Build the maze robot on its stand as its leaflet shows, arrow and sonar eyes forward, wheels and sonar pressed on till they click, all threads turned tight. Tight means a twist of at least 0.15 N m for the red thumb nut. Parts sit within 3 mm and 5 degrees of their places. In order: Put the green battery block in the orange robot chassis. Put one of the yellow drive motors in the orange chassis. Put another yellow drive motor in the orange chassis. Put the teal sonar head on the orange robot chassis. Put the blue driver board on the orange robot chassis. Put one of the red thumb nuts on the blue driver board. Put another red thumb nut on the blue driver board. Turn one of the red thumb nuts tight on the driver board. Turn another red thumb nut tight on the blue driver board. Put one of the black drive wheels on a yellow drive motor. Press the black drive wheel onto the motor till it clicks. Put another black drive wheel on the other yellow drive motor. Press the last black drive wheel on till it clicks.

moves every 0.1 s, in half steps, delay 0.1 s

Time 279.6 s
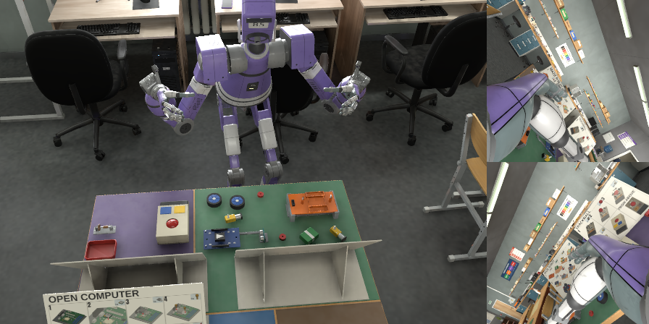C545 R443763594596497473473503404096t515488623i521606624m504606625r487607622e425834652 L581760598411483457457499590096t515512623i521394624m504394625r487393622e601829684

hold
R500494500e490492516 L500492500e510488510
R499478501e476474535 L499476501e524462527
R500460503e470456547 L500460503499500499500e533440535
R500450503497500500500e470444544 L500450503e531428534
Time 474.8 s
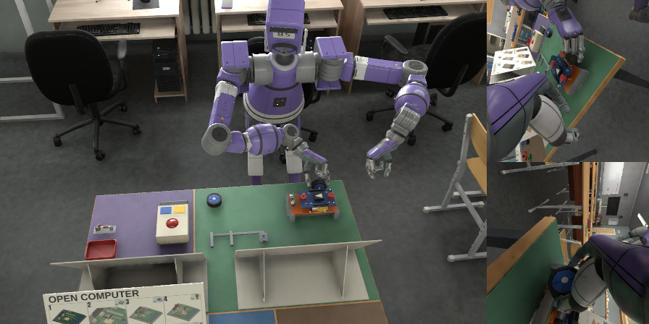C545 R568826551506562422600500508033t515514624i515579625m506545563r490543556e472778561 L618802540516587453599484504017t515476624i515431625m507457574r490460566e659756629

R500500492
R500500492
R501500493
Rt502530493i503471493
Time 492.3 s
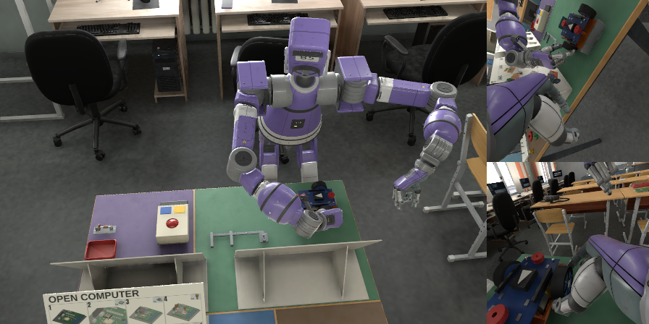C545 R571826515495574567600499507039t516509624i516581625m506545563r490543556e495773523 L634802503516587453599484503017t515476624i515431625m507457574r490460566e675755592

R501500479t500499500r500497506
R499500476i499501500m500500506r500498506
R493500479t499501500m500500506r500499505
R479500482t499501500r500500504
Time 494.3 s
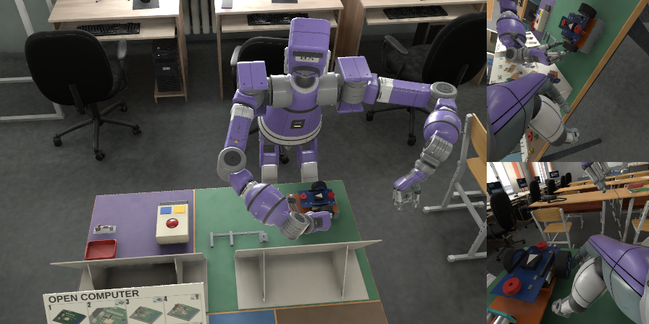C545 R561826512498575567600499505042t515508624i512587625m506544574r490540566e486773524 L634802503516587454599484503017t515476624i515431625m507457574r490460566e675755592

hold
Ri507496502
R500506523i507495502
R500506525i508495502
Ri508495501
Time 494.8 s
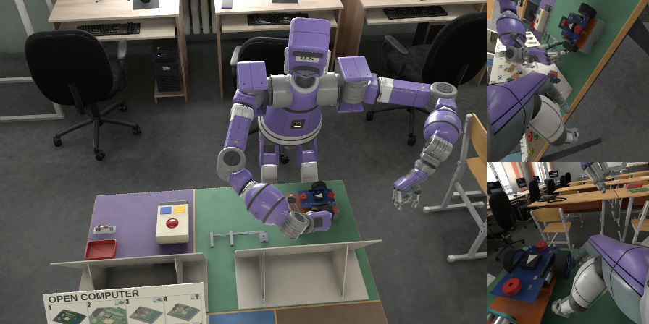C545 R561826512498575566600499504042t515508624i513587625m506544574r490540566e486773525 L634802503516587454599484503017t515476624i515431625m507457574r490460566e675755592

hold
Ri508494501
R500506525i509494501
hold
R500506514i509493501
R503502503i509493501
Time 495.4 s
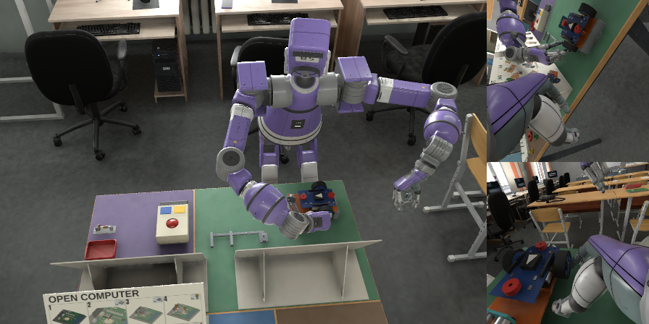C545 R561827511498575566600499504042t515508624i514587625m506544574r490540566e486773525 L634802503516587454599484503017t515476624i515431625m507457574r490460566e675755592

R503492492i508492501
R504478484
R501464484i505493500
R501454487499496499500i501499500
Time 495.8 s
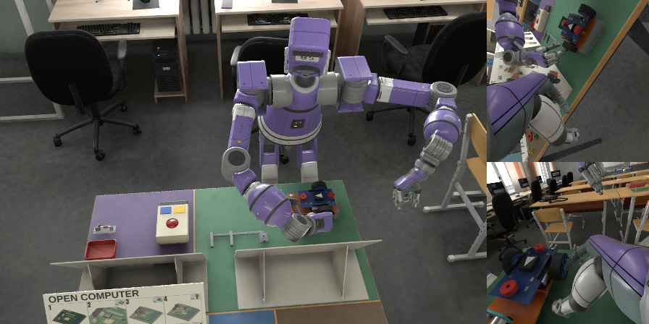C545 R562823509496574567600499507038t515508624i523579626m506544574r490540566e491772523 L634802503516587453599484503017t515476624i515431625m507457574r490460566e675755592

R500452489492498497500i494504499
R499452490480500494500i492506499
R497460489466500492500e455458503
R494468489453500487500e442458507
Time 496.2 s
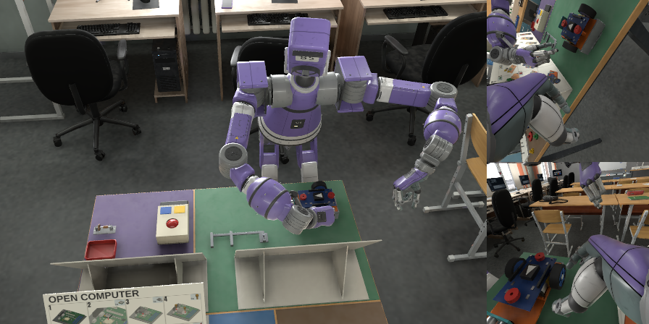C545 R561814506498582557600497508040t515509624i516584625m506544574r490540566e485766523 L634802503516587453599484503017t515476624i515431625m507457574r490460566e675755592

R494472489448498485500e436464513
R494476492445498485500e434472519
R496476490445500485500e439476521
R496476490443500483500e443478523
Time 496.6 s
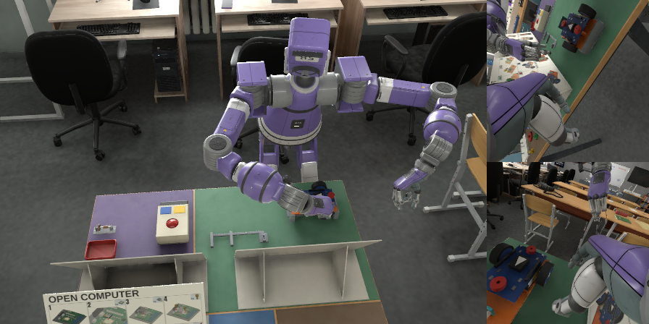C545 R561809502507597521599490511041t515508624i515585625m506544574r490540566e473759526 L634802503515587453599484503017t515476624i515431625m507457574r490460566e675755592

R496478490442500485500
R494482492443500486500
R493480490443500486500
R494482492446498486500
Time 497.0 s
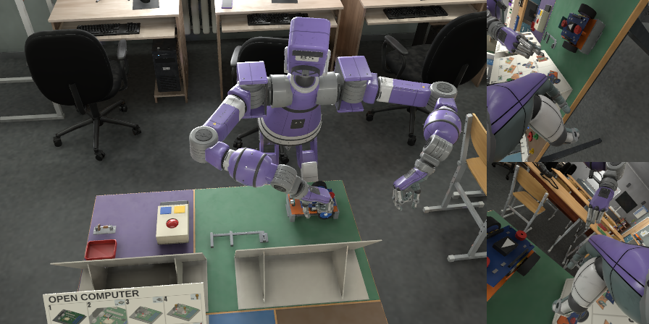C545 R560805499517597480598486516041t515508624i515585625m506544574r490540566e462756532 L634802503515587453599484503017t515476624i515431625m507457574r490460566e675755592

R497486492455498489500e469488520
R499490493463500492500
R499494496479500496500
hold
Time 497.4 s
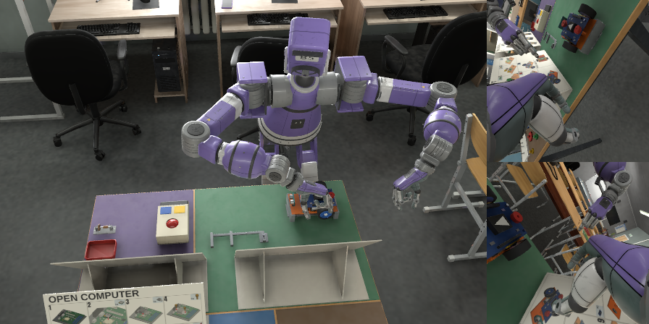C545 R560802496523587456597485521041t515508624i515585625m506544574r490540566e457754535 L634802503516587453599484503017t515476624i515431625m507457574r490460566e675755592

hold
hold
hold
hold
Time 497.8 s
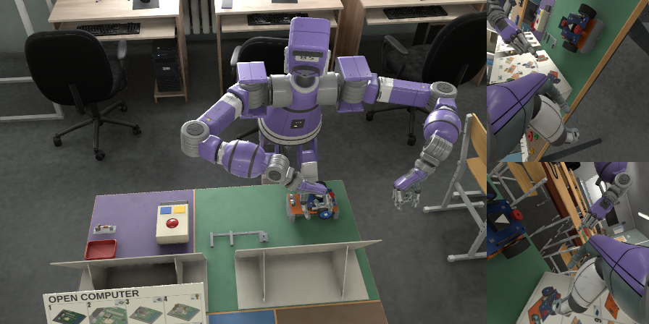C545 R560802496523587456597485521041t515508624i515585625m506544574r490540566e457754535 L634802503516587453599484503017t515476624i515431625m507457574r490460566e675755592

hold
hold
hold
hold
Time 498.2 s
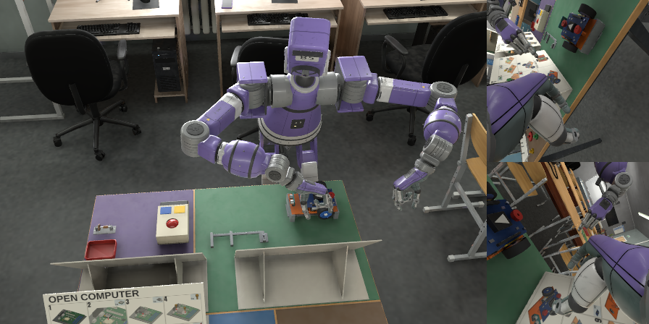C545 R560802496523587456597485521041t515508624i515585625m506544574r490540566e457754535 L634802503516587453599484503017t515476624i515431625m507457574r490460566e675755592

done
